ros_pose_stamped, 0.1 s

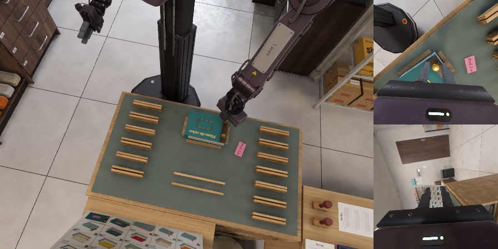R 288 -160 158, 90 41 -14, -15 0 -99, 26. L 145 494 72, 0 0 -100, 21 98 0, 30. Base. Camera 604 609 988, -34 -22 -91, -65 76 6
right_pose: {position: {x: 0.2880, y: -0.1599, z: 0.1581}, orientation: {x: -0.622, y: 0.427, z: -0.340, w: 0.561}}
right_gripper: {position: 0.0257}
left_pose: {position: {x: 0.1445, y: 0.4944, z: 0.0716}, orientation: {x: 0.106, y: 0.994, z: -0.002, w: 0.001}}
left_gripper: {position: 0.0298}
base: {forward: 0.0000, left: 0.0000, turn_left: 0.000}

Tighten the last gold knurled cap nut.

right_pose: {position: {x: 0.2882, y: -0.1601, z: 0.1582}, orientation: {x: -0.621, y: 0.428, z: -0.340, w: 0.561}}
left_pose: {position: {x: 0.1442, y: 0.4947, z: 0.0718}, orientation: {x: -0.129, y: 0.992, z: -0.002, w: 0.001}}
base: {forward: 0.0000, left: 0.0001, turn_left: 0.000}
